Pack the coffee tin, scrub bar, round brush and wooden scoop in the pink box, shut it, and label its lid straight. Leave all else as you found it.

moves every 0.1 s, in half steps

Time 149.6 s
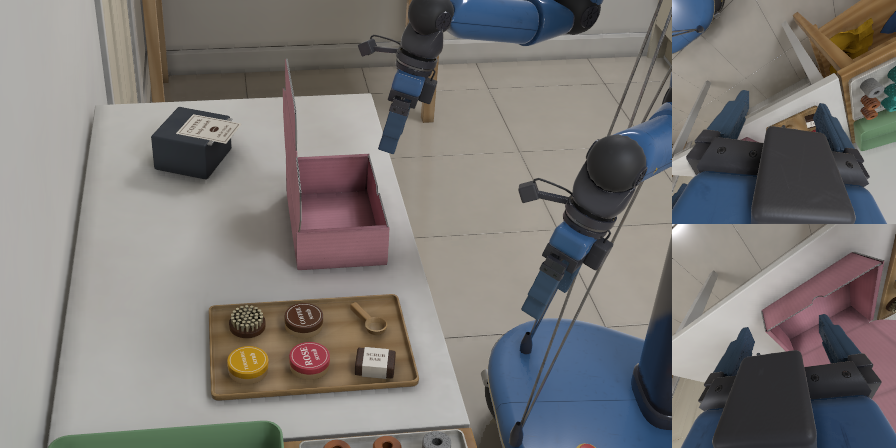C535 R527734642475596484482479404094e610692692 L579737539472596495447480418094e642694605

hold
R503498508499508499500 L494498503497508500500
R507498521494520497500 L483496506493520499500
R512498539490532493500 L469492509490532499500
R516498552487544490500 L458490515486544497500
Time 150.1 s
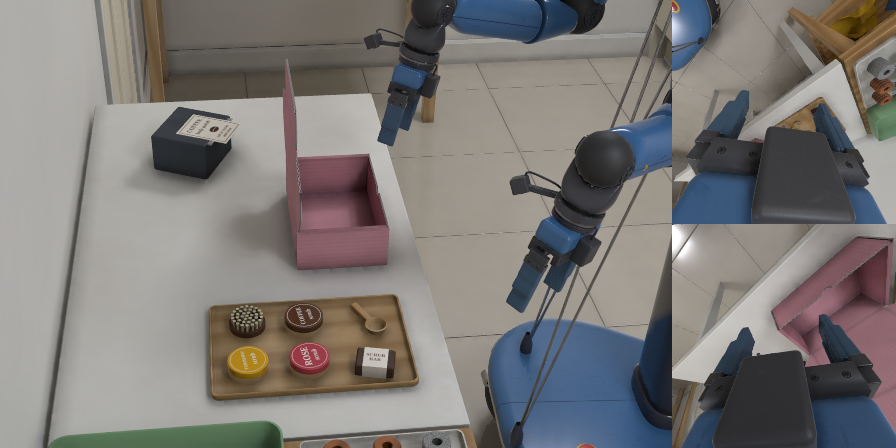C535 R529733648476596483464475410094e612693694 L574735540472596495432476430094e642694604

R521496565483556489500 L449488521482560496500
R525494577480568486500 L441488526479572496500
R527494587479576485500 L445488536476580496500
R530494593477580483500 L456488546472586498500
R533494596477584483500 L468488556470588496500
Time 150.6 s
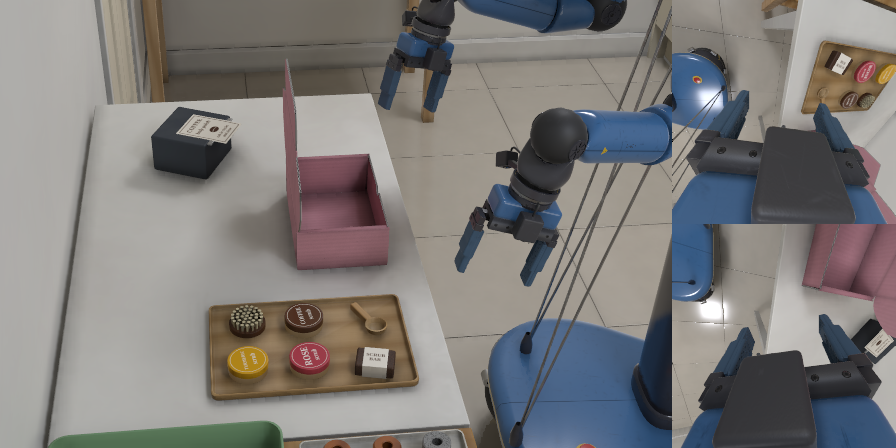C535 R537732671476595480413470461094e625695702 L560733550471595493404471501094e640695600

R531494597476584485500 L478490563470588496500
R530494596474584483500 L484492565472588498500
R528494594476584482500 L491492567472588498500
R528494591478580482500 L494494567472584498500
R525496586479576485500 L495494565473580499500
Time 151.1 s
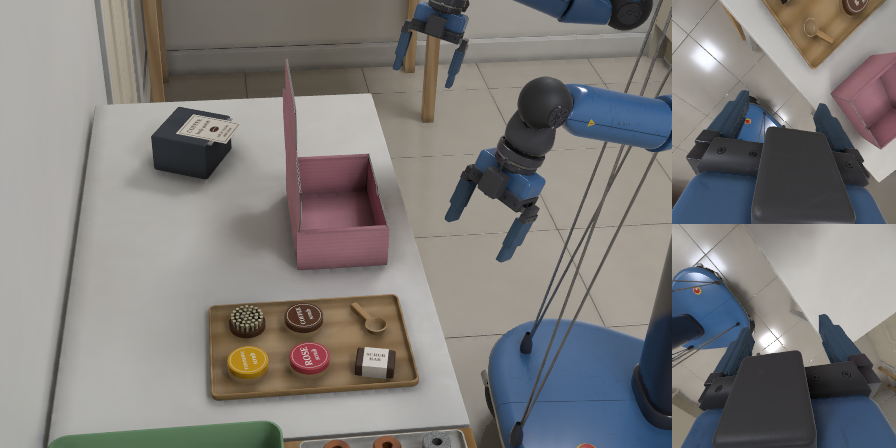C535 R544730695475594477407483534094e637695703 L557731567467594491432483571094e648694601

R524496576481568488500 L497496558477572498500
R521496565486556489500 L497496550480560498500
R515498551490542490500 L498496537484544499500
R509498537491532492500 L498498525490532499500
R505498521494520494500 L499500516496520499500
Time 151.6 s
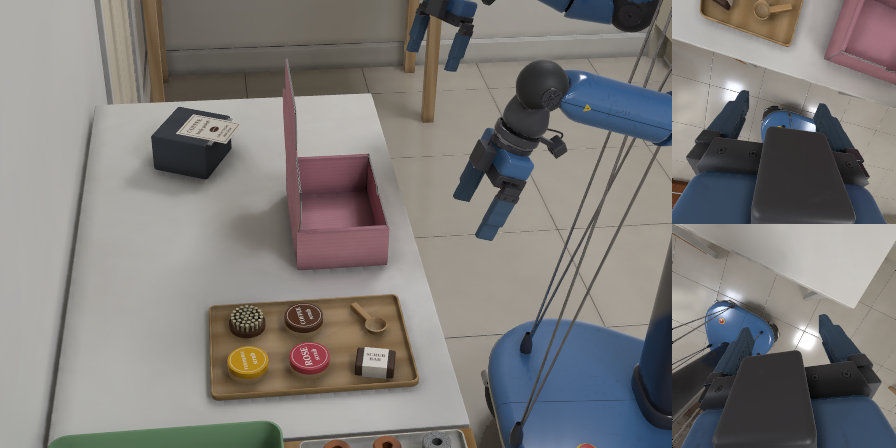C535 R550730712473593477436500577094e639694701 L556730579465593493479500598094e653693600

R502498507499508499500
L500500500500500500500
R500500500
hold
B502501501
B509504503
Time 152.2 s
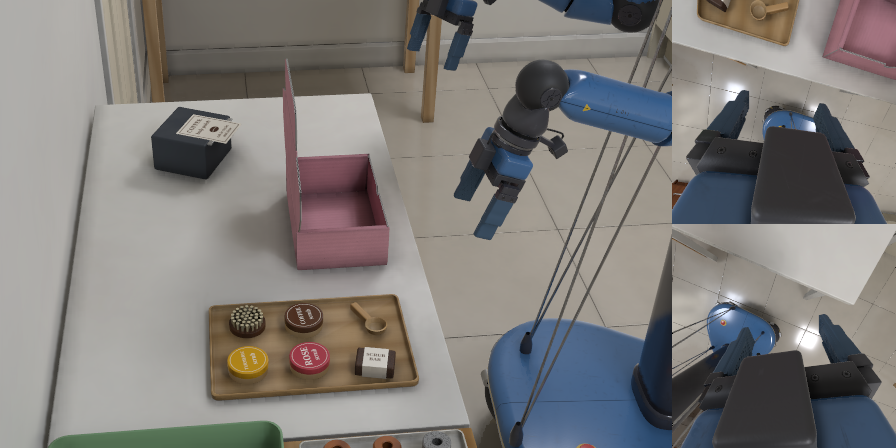C535 R550730712472593477437500578094e639694700 L556730580465593493480500598094e653693599

B517507505
B525510508
R493502496 B531513510
B535515511
B536515512
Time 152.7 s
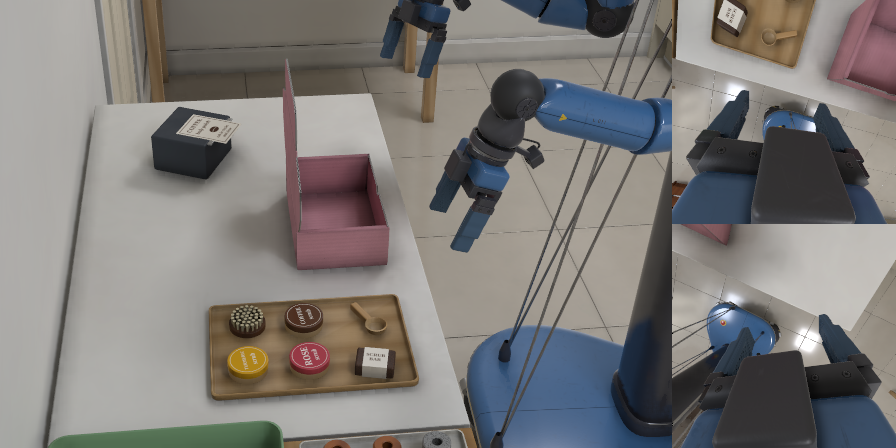C535 R536729704473593477435500576094e624694693 L547730571465593492477500597094e641693593

B535514512
B531513511
B526511509
B520508506
B512505504
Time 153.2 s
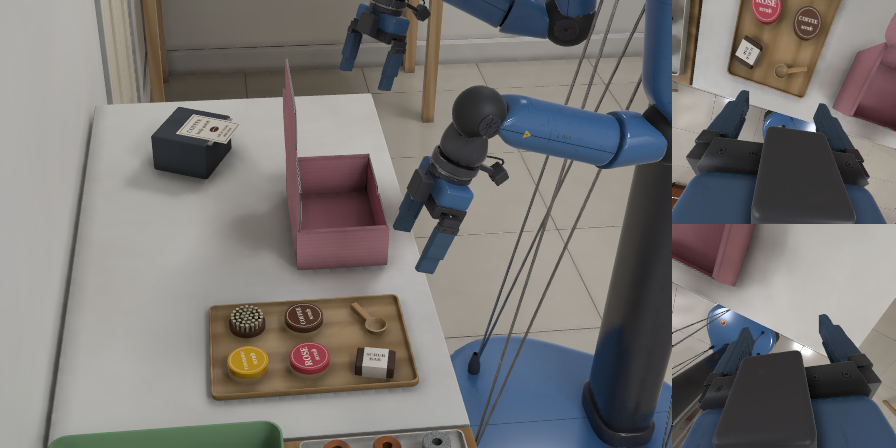C535 R516730690474594476432500573094e607694685 L532730558466593491473500596094e627693585

L503496503
hold
hold
hold
hold
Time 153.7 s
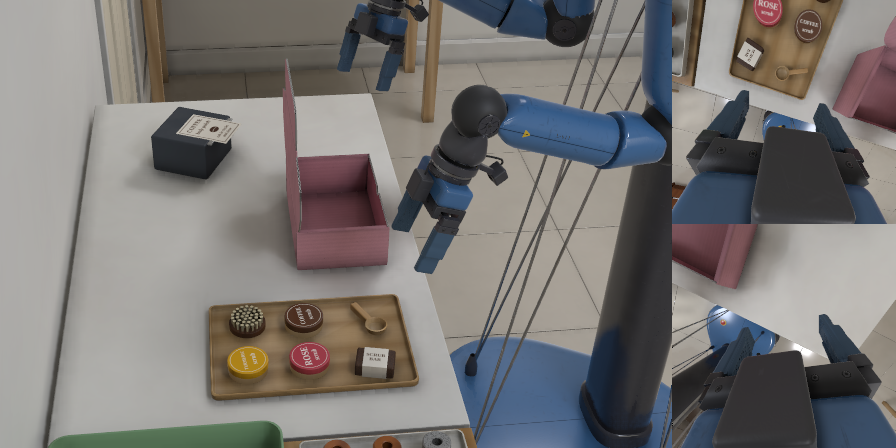C535 R516729689474593475432500573094e606694684 L532729558465593490473500596094e627693584

hold
B500500500 E496500
E476499
E446498
E415497
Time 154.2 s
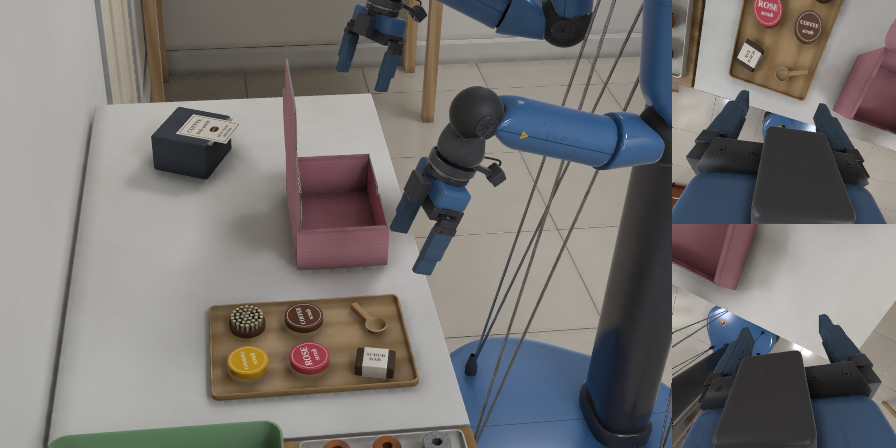C535 R515730689474593476432500573094e606694684 L531730557466593490473500596094e626693584

E396496
E395496
E415497
E448498
hold
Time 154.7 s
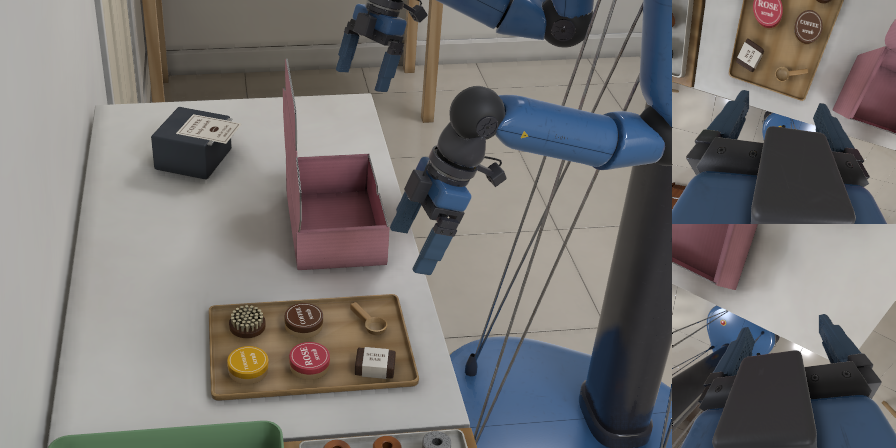C535 R515730689474593476432500573094e606694684 L531730557466593490473500596094e627693584

hold
hold
hold
hold
hold
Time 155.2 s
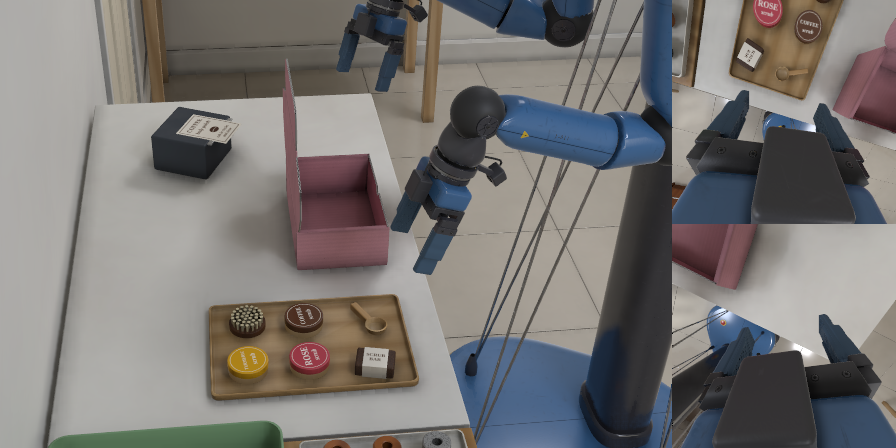C535 R516730689474593476432500573094e606694684 L531730558466593490473500596094e627693584

L472516497500514500486
L442534494500528498500
L418546491500538498500
L404554490500546498500
L400558489500548498500
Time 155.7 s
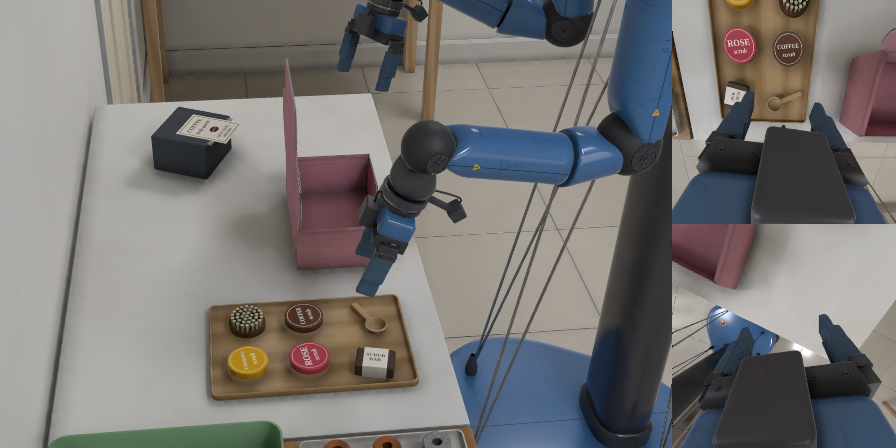C535 R516730689474593476432500573094e606694684 L512741556466594502505500600080e610695580

L404556490499546498500
L419546493498538500500
L439532496500530500500
L470516497500518500500
L492504498
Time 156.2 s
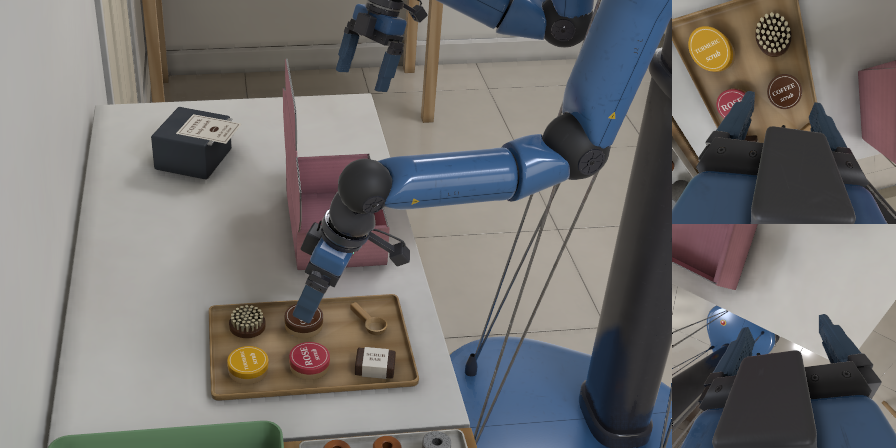C535 R515730689474593476432500573094e606694684 L496750554469594511532500595080e590693573

hold
hold
hold
L495520503
L488540505
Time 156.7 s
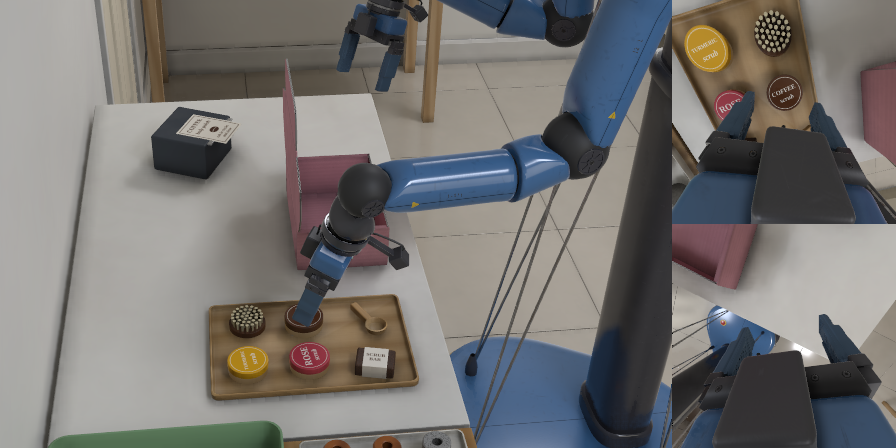C535 R516730689474593476432500573094e606694684 L495754554469594511532500595080e589693573

L488542505
L489536504
L489534504
L491530504
L495516503
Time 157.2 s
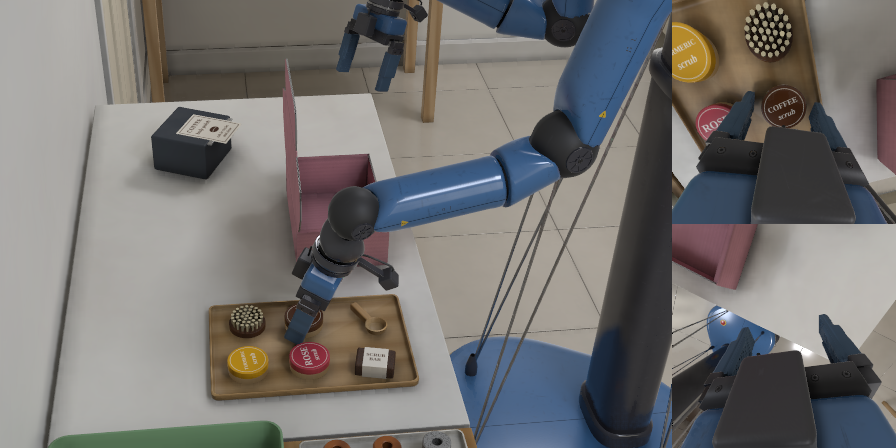C535 R516730689474593476432500573094e606694684 L492763556469594511532500595080e585691572

L498504500
hold
L500498500500498502464
hold
L500500500500500500500
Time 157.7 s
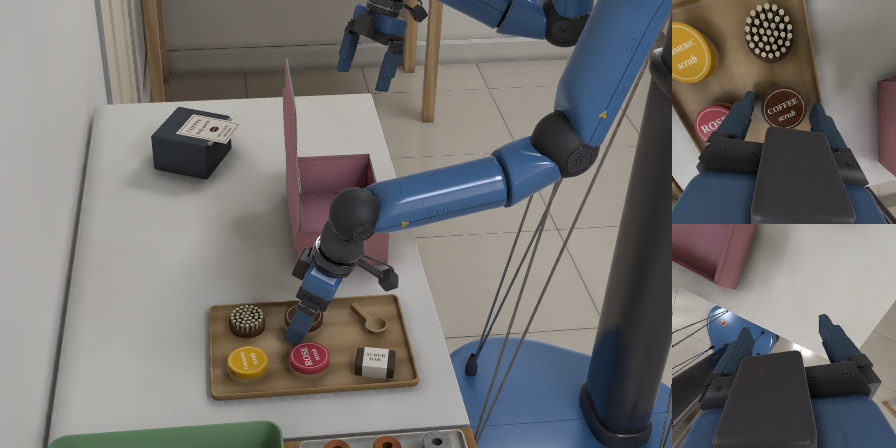C535 R516730689474593476432500573094e606694684 L492763556468594510531500595078e586692572

L500500500
hold
hold
hold
hold
L500464500
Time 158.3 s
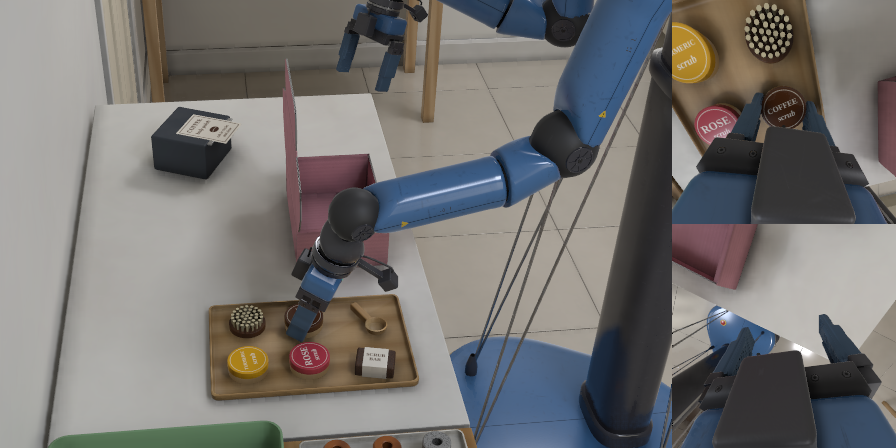C535 R516730689474593476432500573094e606694684 L492763556468594510531500595058e586691572

L503430503
L511416521500494500500
L524422545500484500500
L536440572500476500500
L545460595502470500500
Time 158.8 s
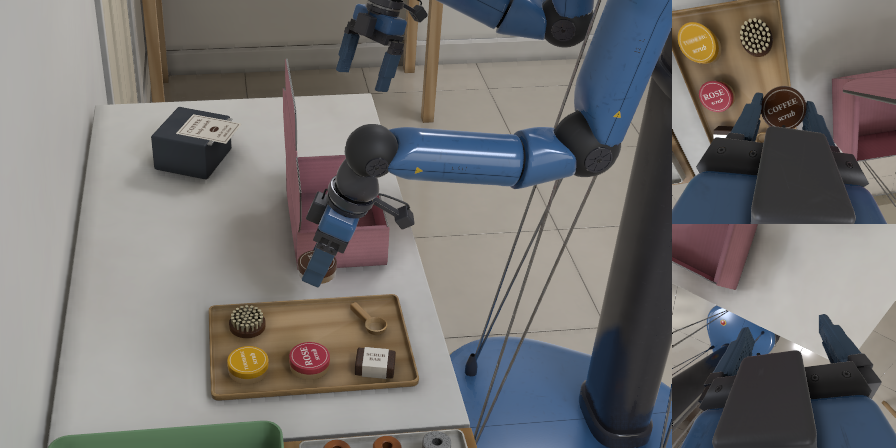C535 R516730689474593476432500573094e606694684 L498743567467594505518501598058e594694576

L536476607502470500500
L522484614502474499500
L503492618500480498500
L486498618500486500500
L478502618502490500500
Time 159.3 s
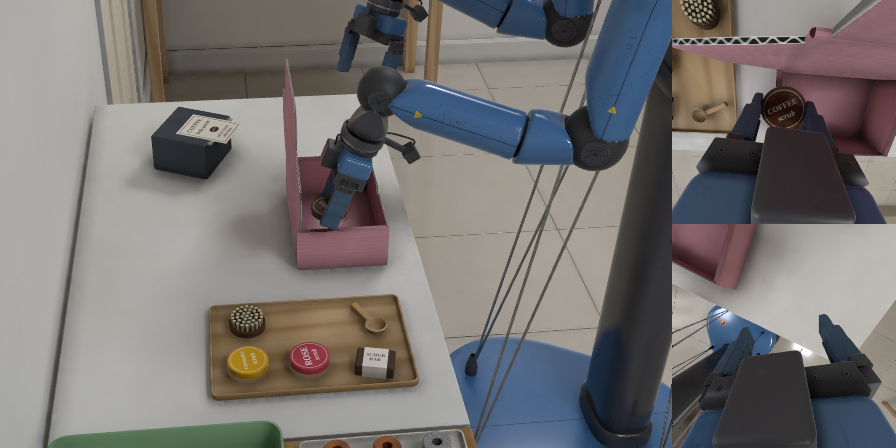C535 R516729689474593476432500573094e606694684 L501740595467594499498501600058e599694582

L474502617502490500500
L474502619502490500500
L474502617502492500500
L478502602500494500500
L483502580500494500500
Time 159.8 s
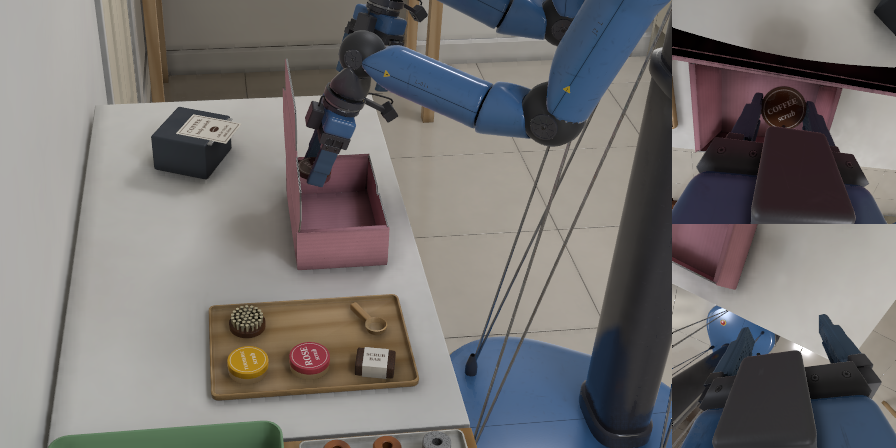C535 R516730689474593476432500573094e606694684 L494741627467594496490501599058e585691592

L491500545
hold
hold
hold
hold
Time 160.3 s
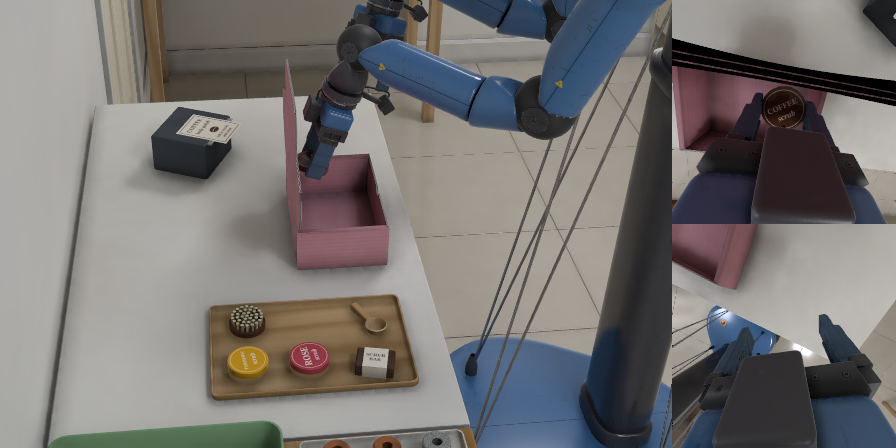C535 R516730689474593476432500573094e606694684 L493741632467594496488500599058e582689595

hold
L498526500
L500554500
L500566500
L502566500
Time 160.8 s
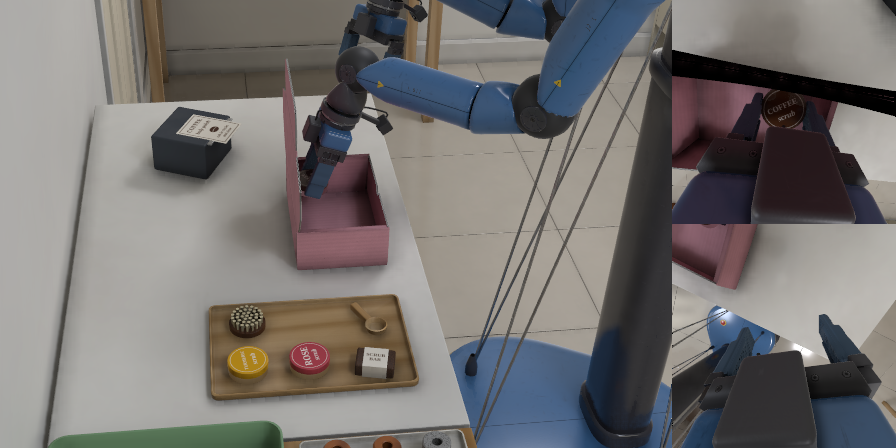C535 R516730689474593476432500573094e606694684 L493751632467594496488501599058e582689595

L502554500
L500538500
L500530500
L500526500502498500511
L500516500
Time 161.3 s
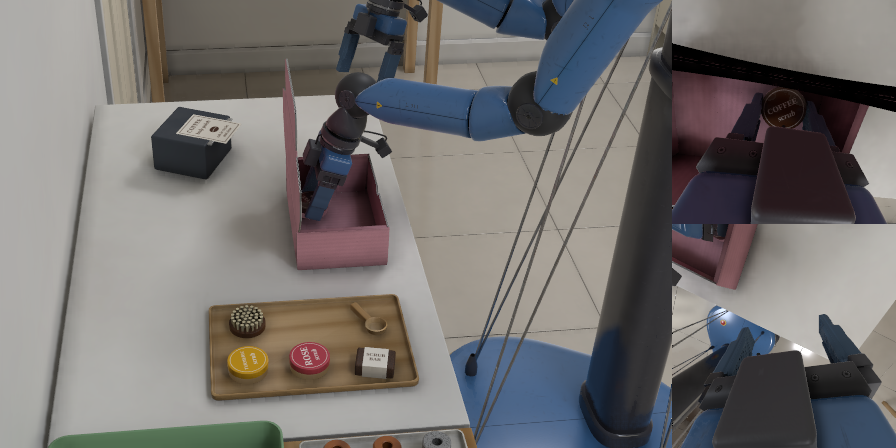C535 R516730689474593476432500573094e606694684 L493763632467594496488500599058e580689596

L500504500500500500500
hold
L502498500
hold
hold
hold
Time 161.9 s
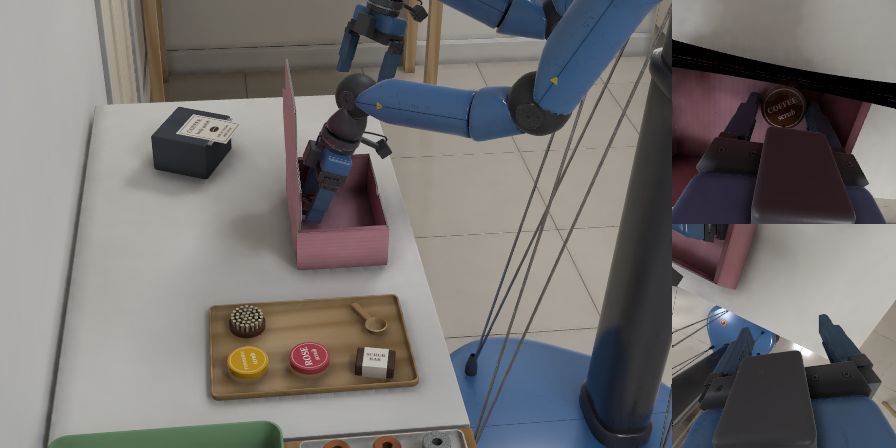C535 R516730689474593476432500573094e606694684 L493763632467594496488500599069e580688596

L500464500
L500426500500500500507
L500408498
L502408492500502498500
L507426461499506498500
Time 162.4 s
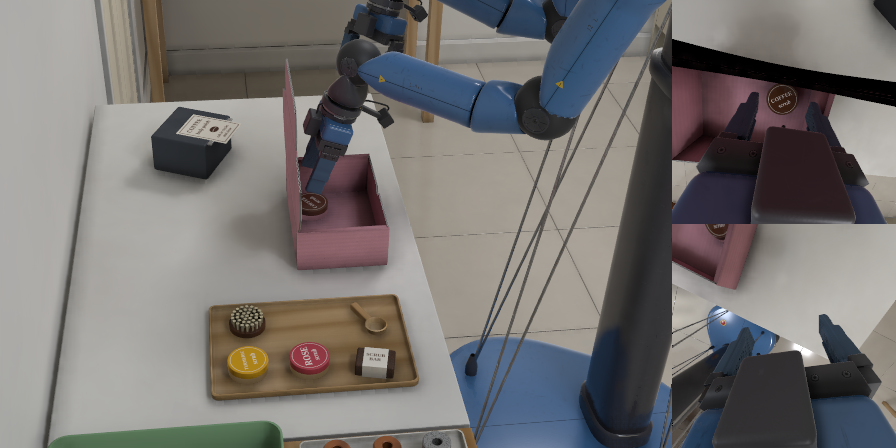C535 R516730689474593475432500573094e606694684 L493745632467594497488499599069e582690595

L516452424498512500500
L522480398500516498500
L523498384500518498500
L524504380499518498500
L526506381499518498500
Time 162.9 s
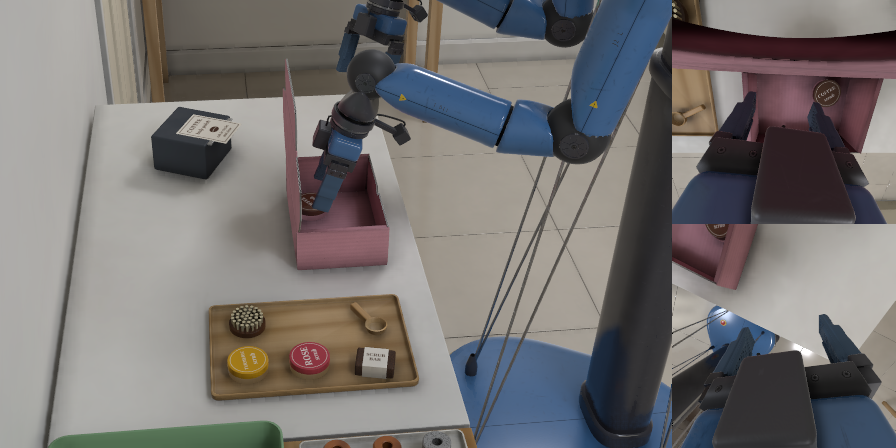C535 R516730689474593475432500573094e606694684 L499739605468595501503500600076e594694584

L526506383499520498500
L521506384498520500500
L509510383498522500500
L490514387497526497500
L458520400497530495500
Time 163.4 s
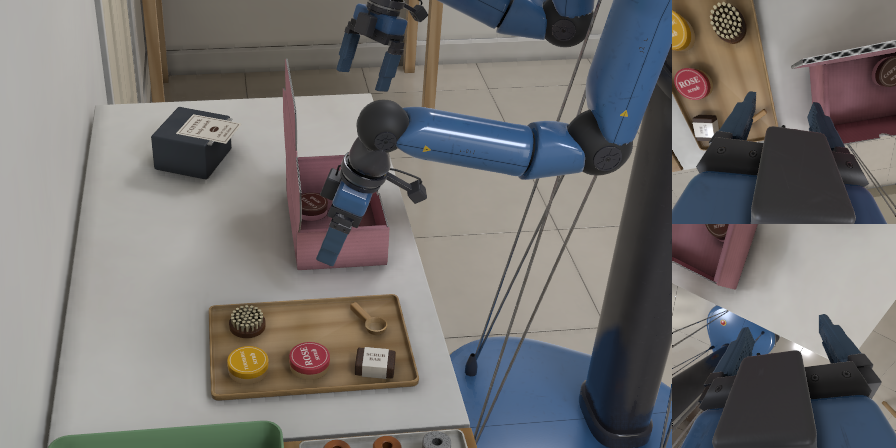C535 R516729689474593475432500573094e606694684 L502742573471595507524500597076e598694578

L428524415499532496500
L407528431499534498500
L400528445497532497500
L409522458497528497500
L427516468498522500500
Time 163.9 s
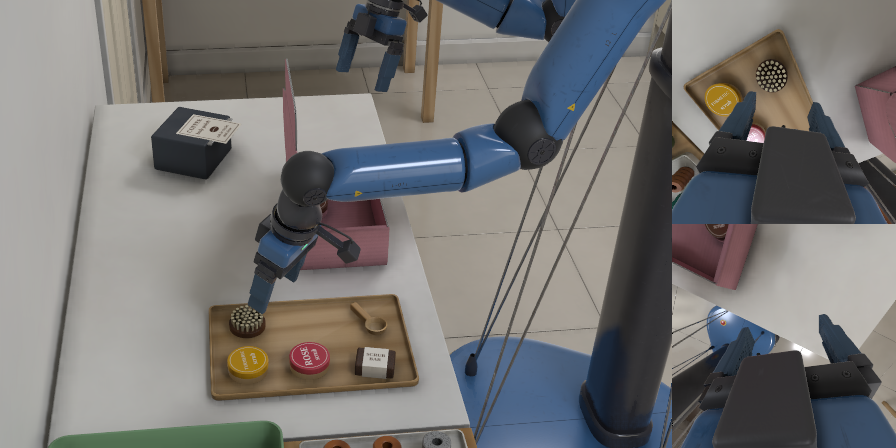C535 R515730689474593476432500573094e606694684 L479749555477596515552499585076e569685568

L459508482498514500500
L486502497
hold
hold
hold
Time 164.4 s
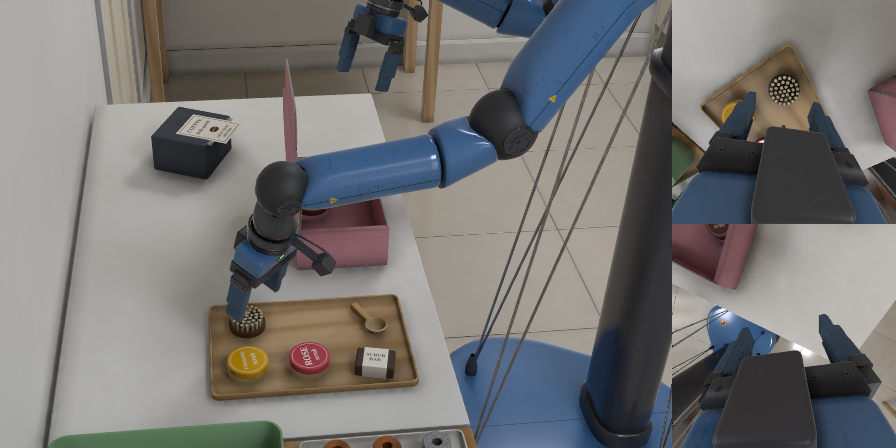C535 R516730689474593476432500573094e606694684 L474750553479597515557500582076e562680566

hold
L497520503
L494540507
L492542508
L492536506
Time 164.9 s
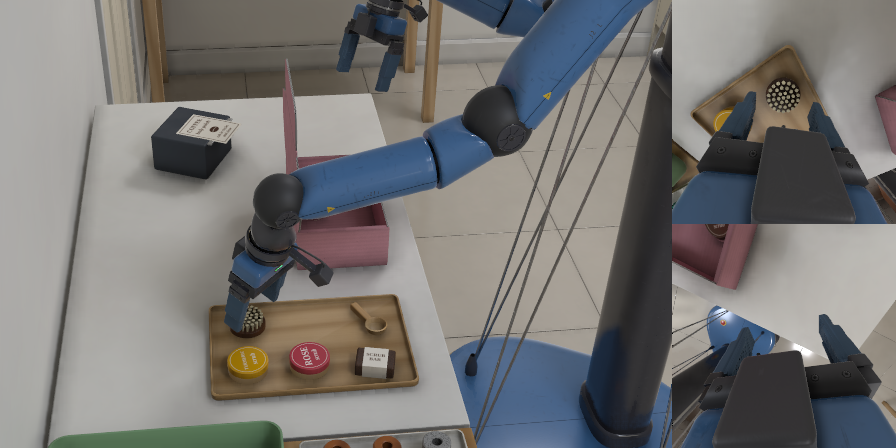C535 R516730689474593476432500573094e606694684 L473756554479597515557500582076e559678565

L495534505
L493530504
L495518503
hold
hold
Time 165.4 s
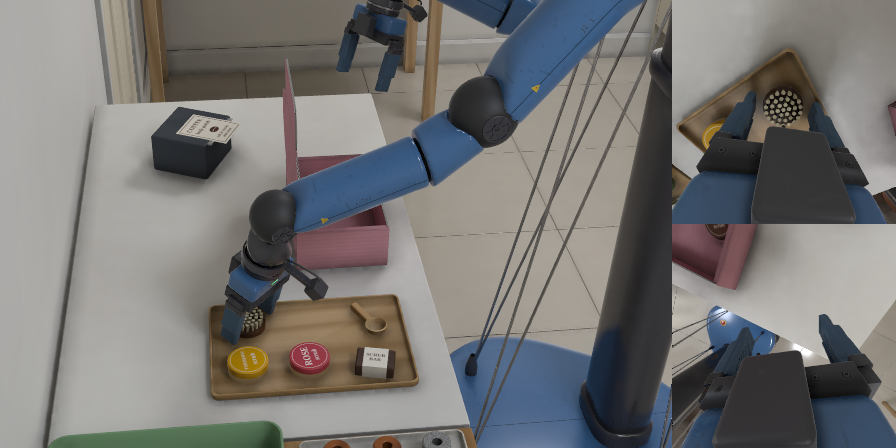C535 R515730689474593476432500573094e606694684 L471763555479597515557500582076e554675565

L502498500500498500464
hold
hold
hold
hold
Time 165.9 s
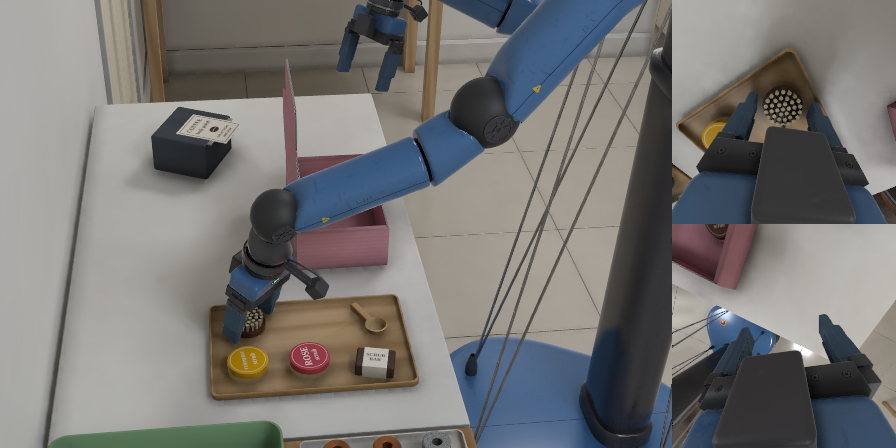C535 R516730689474593476432500573094e606694684 L471763555478597515557500582065e555675565

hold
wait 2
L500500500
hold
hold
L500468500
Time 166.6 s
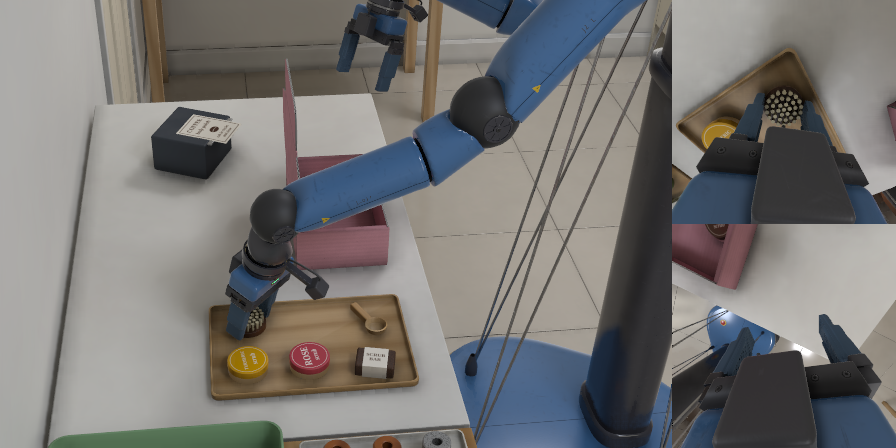C535 R516730689474593476432500573094e606694684 L471763555479597515557500582053e555675565

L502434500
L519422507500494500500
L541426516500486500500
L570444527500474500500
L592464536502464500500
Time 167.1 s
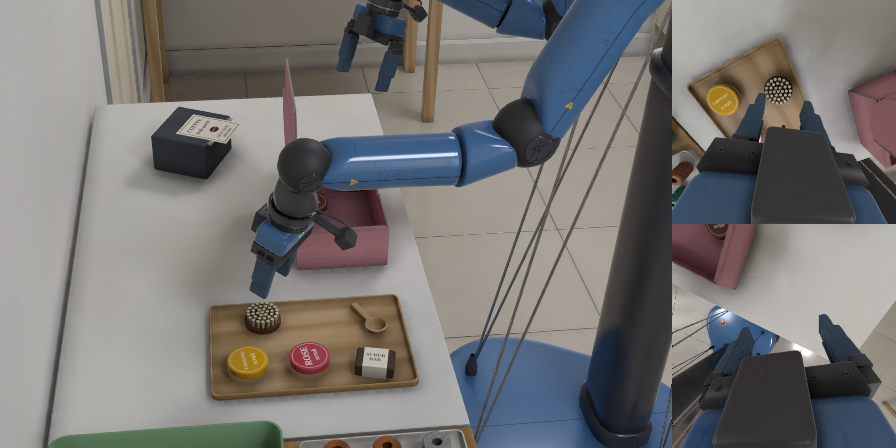C535 R515730689474593476432500573094e606694684 L482745559476596511544500590043e571686570

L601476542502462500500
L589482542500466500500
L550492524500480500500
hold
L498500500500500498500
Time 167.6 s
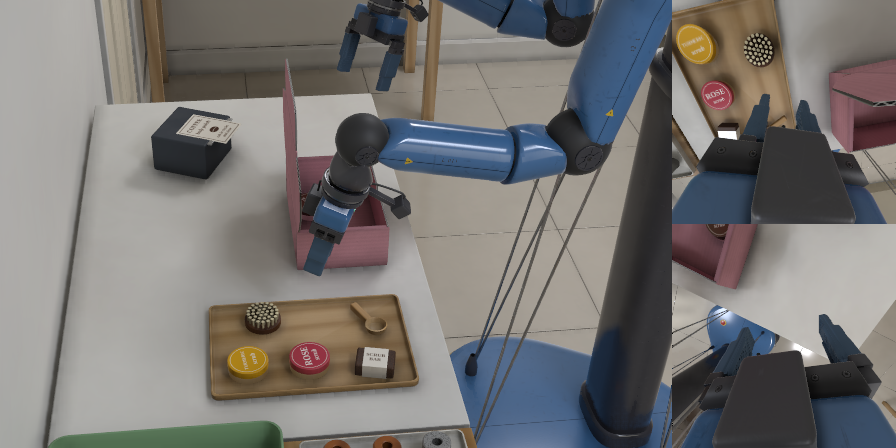C535 R516729689474593475432500573094e606694684 L497742566474596507525500597040e591693576

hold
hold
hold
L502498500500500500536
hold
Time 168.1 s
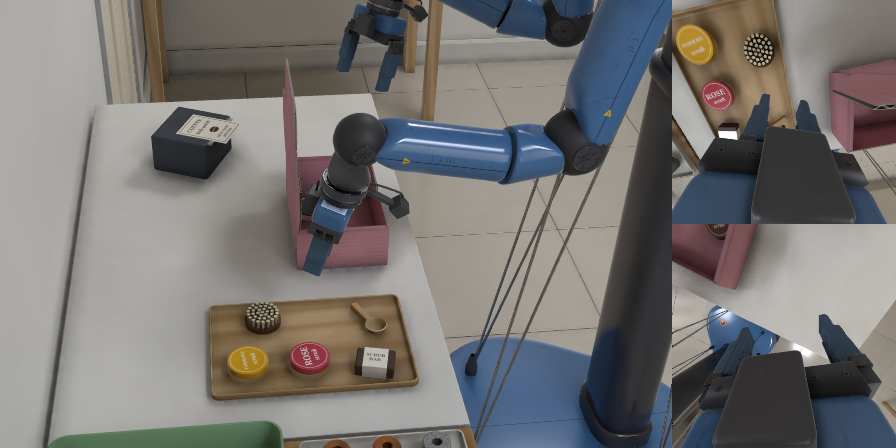C535 R516730689474593476432500573094e606694684 L497742565474596507526500597040e590693576

hold
hold
hold
hold
hold
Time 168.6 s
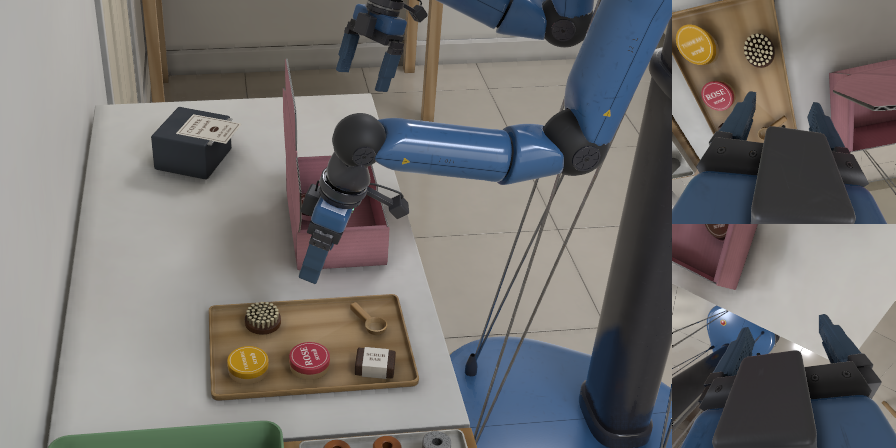C535 R516730689474593476432500573094e606694684 L497742565475596507526500597076e590693576

hold
L487506493500512500500
L473512483500526500500
L459518474500540500500
L450522468500550500500
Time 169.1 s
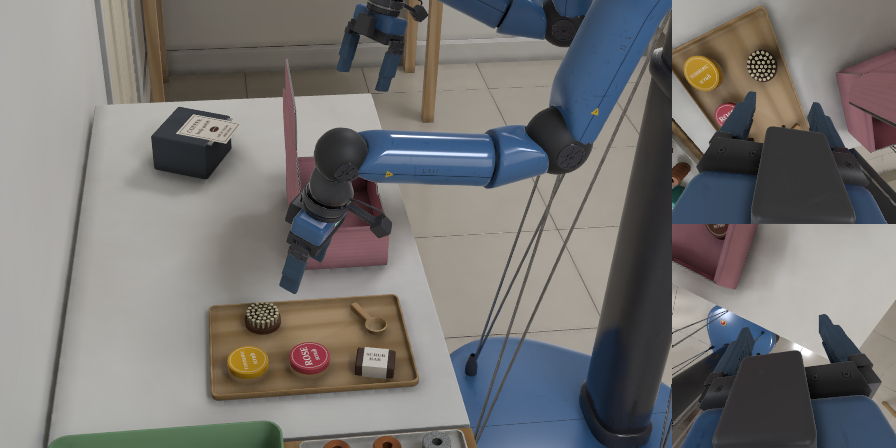C535 R516730689474593476432500573094e606694684 L490745561477596513547500588076e583691573

L448524467498552500500
L450522468498550500500
L461516474500542500500
L474510481500530500500
L488506491
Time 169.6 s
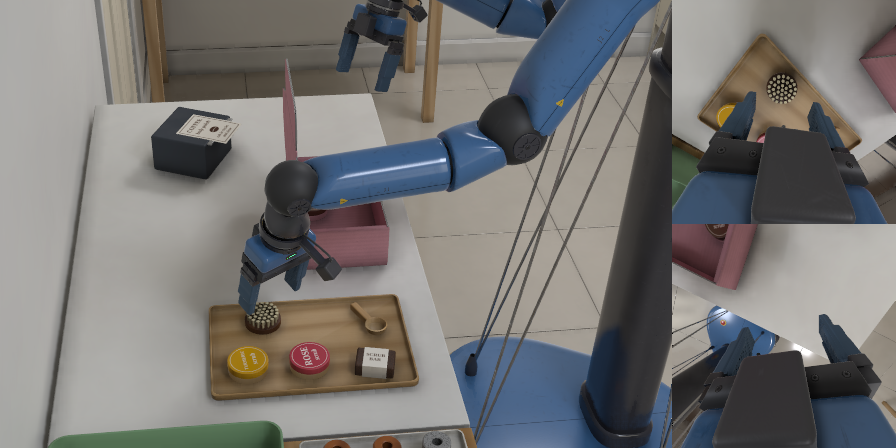C535 R515730689474593476432500573094e606694684 L479750554484597520577500564076e565682566

hold
L502498500500500502500
hold
L500500500
L498504500
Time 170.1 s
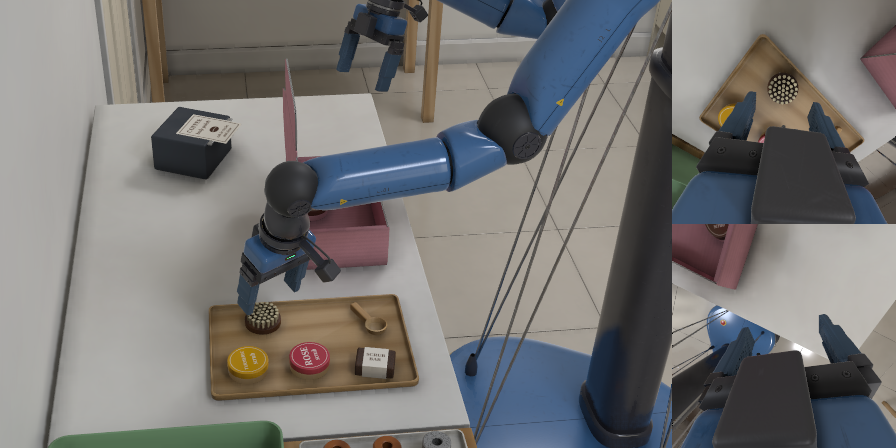C535 R516730689474593476432500573094e606694684 L479750554483597520577500564076e565682566

L495522503
L494538509
L494542509
L492538506
L494534507
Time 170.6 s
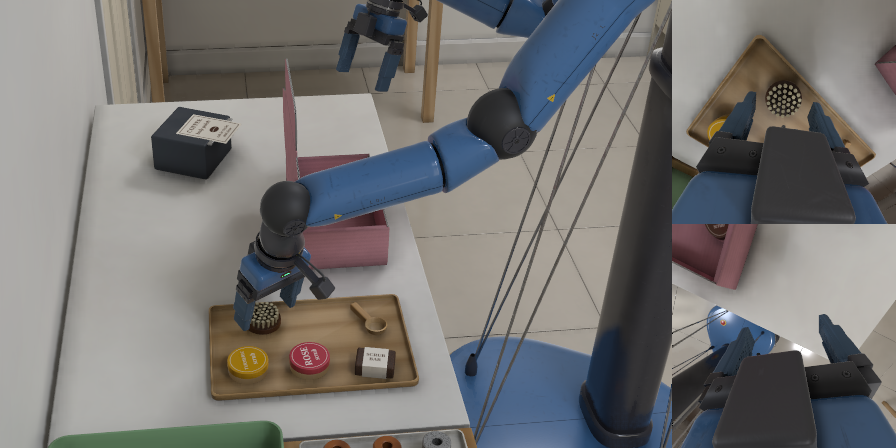C535 R516730689474593476432500573094e606694684 L477760556483597520577500564076e561680565

L496532507
L497518505
hold
hold
L500500498498500500464
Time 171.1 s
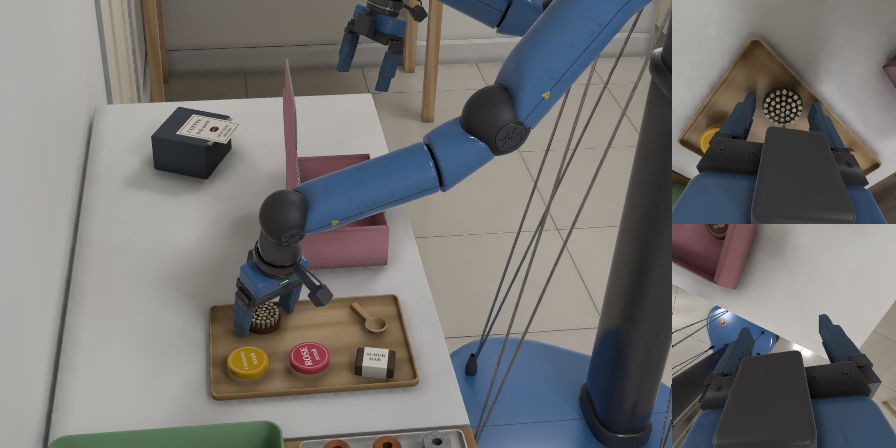C535 R516730689474593476432500573094e606694684 L477763557483597520577500564076e559678565

hold
L500498500
hold
hold
hold
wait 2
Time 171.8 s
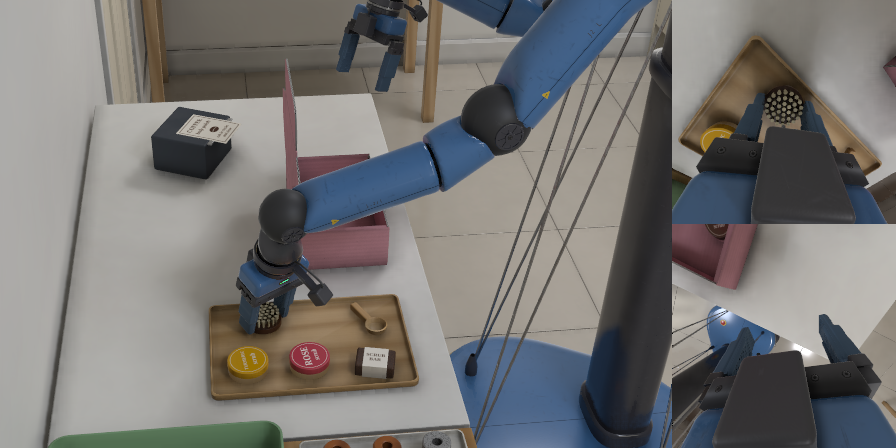C535 R516730689474593476432500573094e606694684 L477763557483597519577501564053e559678566

L500464500
L504428501500498500500
L522420509500488498500
L545428519502474499500
L572444527502456500500
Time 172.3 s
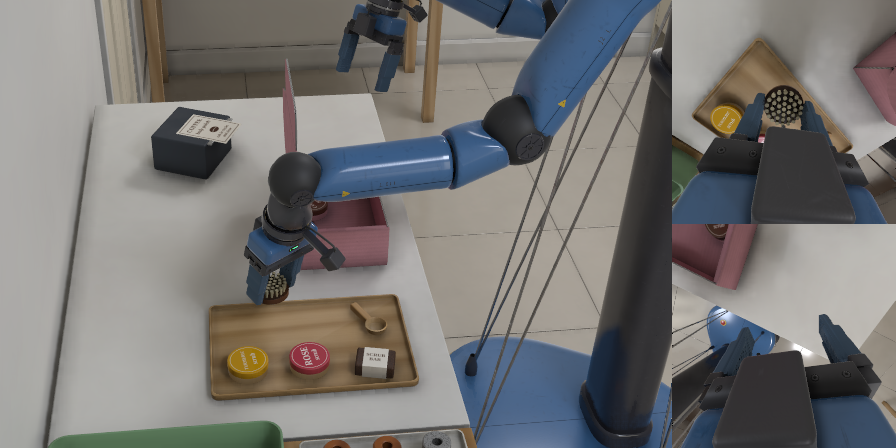C535 R515730689474593476432500573094e606694684 L481747559482597517570500571053e569685569

L594462539500442500500
L600474557500438500500
L592480573502440499500
L569488592502448499500
L544494609500460500500
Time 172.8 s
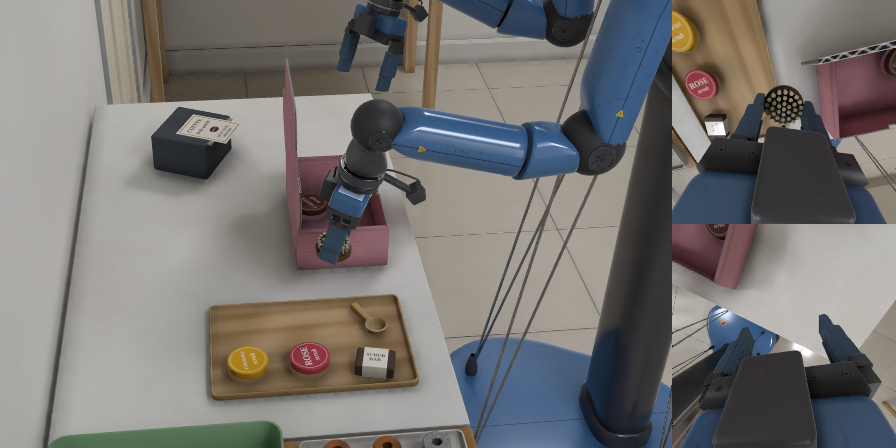C535 R516729689474593476432500573094e606694684 L503740573475597507528500596053e598694579

L523500619500470500500
L510504622502478499500
L506506623502482499500
L505504625502482500500
L507504625502482500500
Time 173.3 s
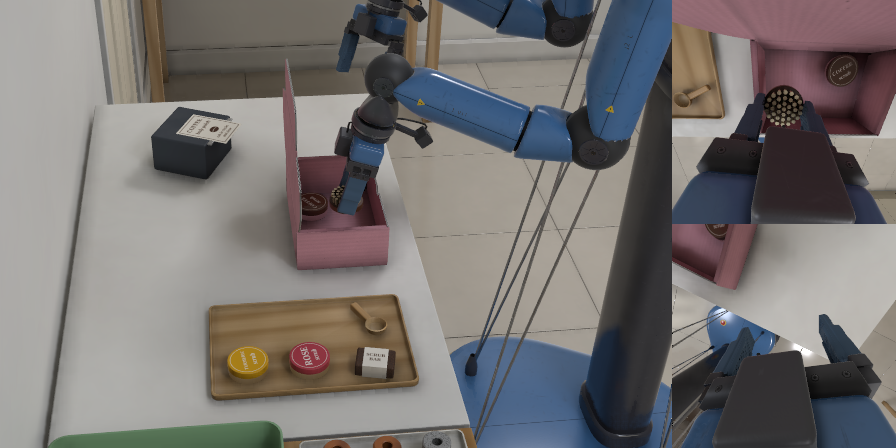C535 R515730689474593476432500573094e606694684 L509741608474597499501501600053e599694583

L506504623502482500500
L505504608500484500500
L504502585500488500500
L503500548502494499500
L500500516
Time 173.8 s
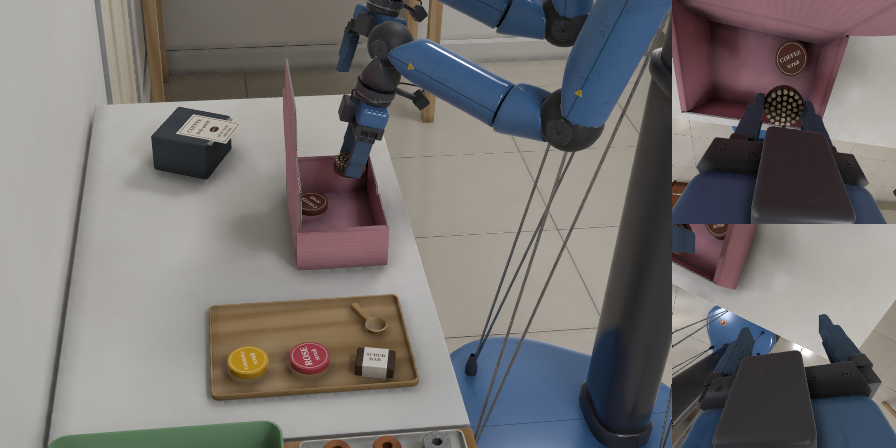C535 R515730689474593476432500573094e606694684 L510741634474597496488501599053e591692592

L500500500
hold
hold
hold
L500526500
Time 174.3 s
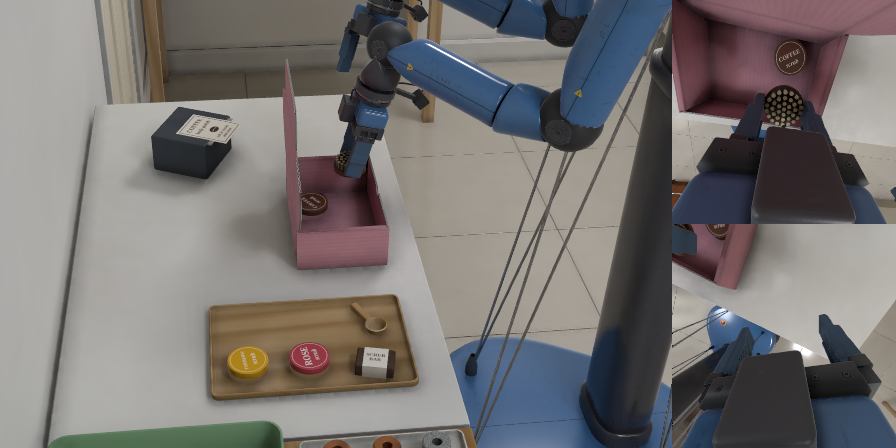C535 R516730689474593476432500573094e606694684 L510742634475597497488500599053e591692592

L500554500
L500568500
L500566500
L500552500
L500538500
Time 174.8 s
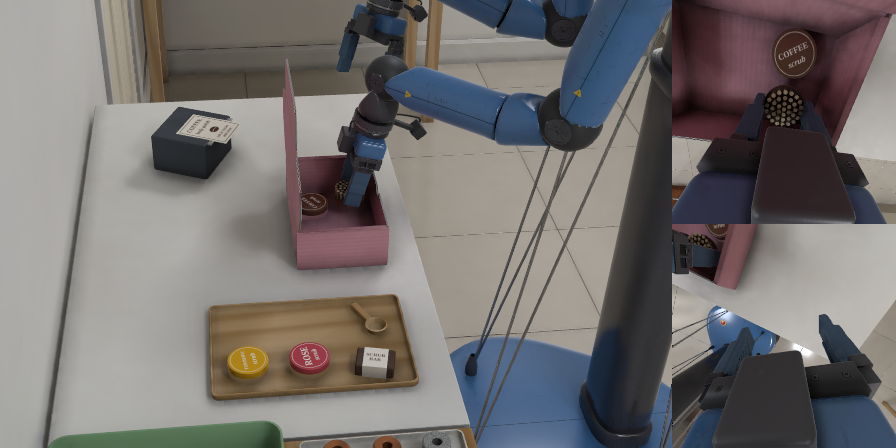C535 R516730689474593476432500573094e606694684 L510757634475597497488500599053e591692592

L500532500
L500526500500500500512
L500514500
hold
hold
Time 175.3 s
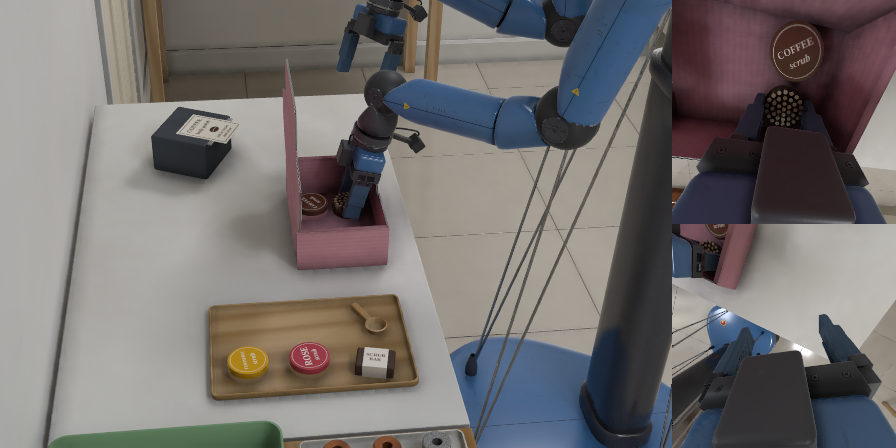C535 R516730689474593476432500573094e606694684 L510763634475597497488500599053e590692592

hold
hold
hold
hold
L500464500
L500426500500500500495
